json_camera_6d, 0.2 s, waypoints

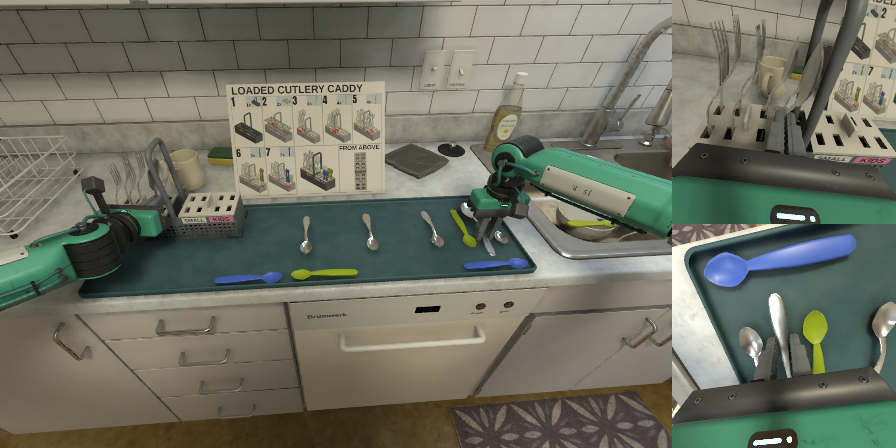R 355 24 748, 0 75 66, -100 4 -5, 16. L -400 -51 696, 0 -45 89, 100 3 2, 2. Base. Head -3 41. Camera 1445, 0 -75 -66
{"right": {"position": [0.355, 0.024, 0.748], "rotation": [0.067, 0.660, -0.749, -0.998, 0.044, -0.050], "gripper": 0.016}, "left": {"position": [-0.400, -0.051, 0.696], "rotation": [0.037, -0.891, -0.453, 0.999, 0.031, 0.019], "gripper": 0.002}, "base": [0.000, 0.000, 0.000], "head": [-0.057, 0.719]}

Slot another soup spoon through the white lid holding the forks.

{"right": {"position": [0.355, 0.024, 0.747], "rotation": [0.068, 0.659, -0.749, -0.998, 0.045, -0.051], "gripper": 0.012}, "left": {"position": [-0.400, -0.051, 0.696], "rotation": [0.036, -0.891, -0.453, 0.999, 0.031, 0.019], "gripper": 0.017}, "base": [0.000, 0.000, 0.000], "head": [-0.056, 0.719]}
